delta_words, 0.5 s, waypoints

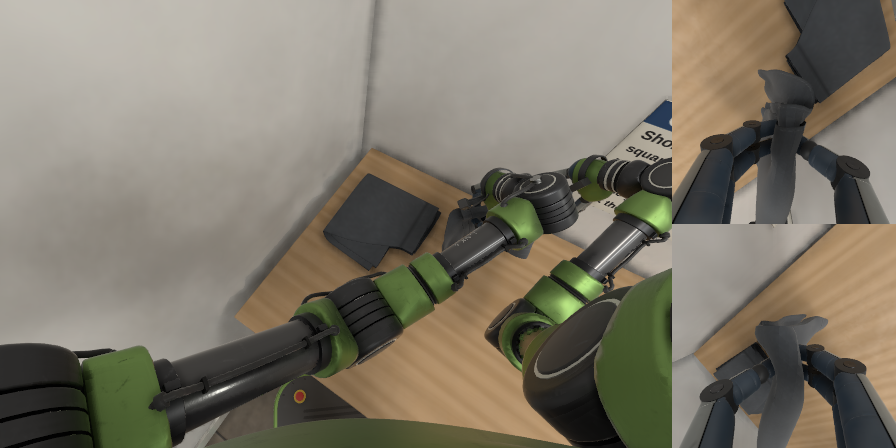R 503 626 424, -10 97 21, 42 24 -88, 5, tips 0 -9 142, 12 13 145, -12 14 146. L 325 626 386, 7 98 18, -21 -16 96, 6, tips 0 10 142, 12 -13 145, -12 -14 145. Base. Head -5 60. Camera 1705, 0 87 50, 100 0 0

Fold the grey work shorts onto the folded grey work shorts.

R right 28 near 26 cw 3 close 5t500517492i500484494m500483493 L right 26 near 18 cw 2 close 6t500485493i500514494m500514494 B501501524 E501500
